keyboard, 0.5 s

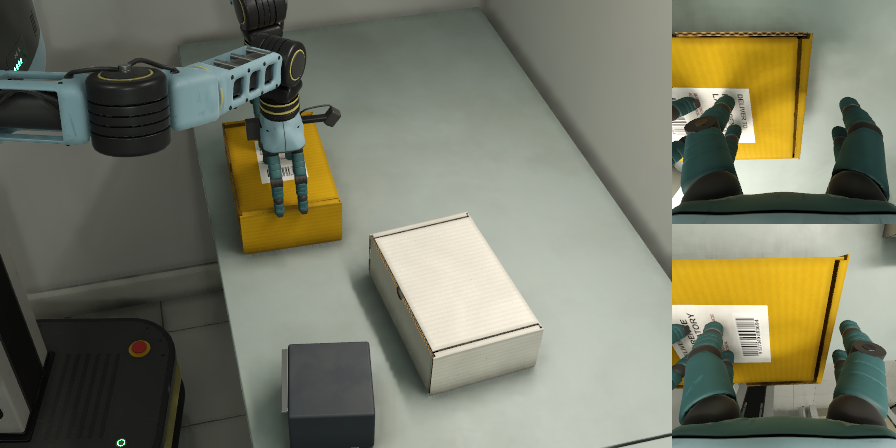R -90 908 1080, 1 100 -3, 20 -3 -98, 112, tips 19 -71 130, 19 66 131, -19 66 131, -19 -68 131. L -125 905 1245, 0 100 3, -19 -3 98, 110, tips 19 66 131, 19 -60 133, -19 -59 133, -19 66 131. Base. Camera 1003, -1 68 73, 100 1 0

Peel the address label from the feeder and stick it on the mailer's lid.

R> d5 s24 x7 thumb -1 5 1 ring 0 3 0 L> a4 r35 w25 z2 index 0 -5 -1 middle 0 -7 -1
